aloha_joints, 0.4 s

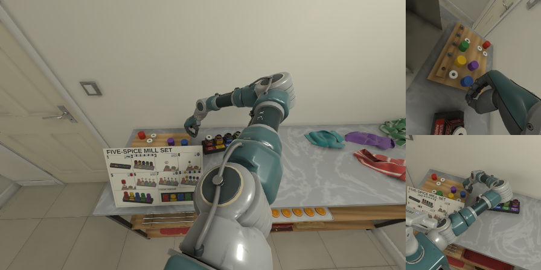R joints 62 104 -94 87 113 -34 -36, 327 -608 140, -17 -8 -98, 98 9 -18, 3, tips 16 37 124, 23 54 125, 6 56 125, -10 43 56, -22 42 51. Torso joints 844. Base. Head -70 45. Camera 79 -84 708, 24 -66 -71, -94 -34 0
[1.086, 1.817, -1.639, 1.527, 1.972, -0.602, -0.634, 0.03, 0.016, 0.037, 0.124, 0.023, 0.054, 0.125, 0.006, 0.056, 0.125, -0.010, 0.043, 0.056, -0.022, 0.042, 0.051, 0.844, 0.000, 0.000, 0.000, -1.222, 0.780]

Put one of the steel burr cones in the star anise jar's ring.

[0.982, 1.879, -1.555, 1.561, 1.730, -0.569, -0.196, 0.00, 0.017, 0.047, 0.121, 0.022, 0.050, 0.123, 0.006, 0.049, 0.122, -0.010, 0.043, 0.056, -0.021, 0.041, 0.052, 0.844, 0.000, 0.000, 0.000, -1.221, 0.780]
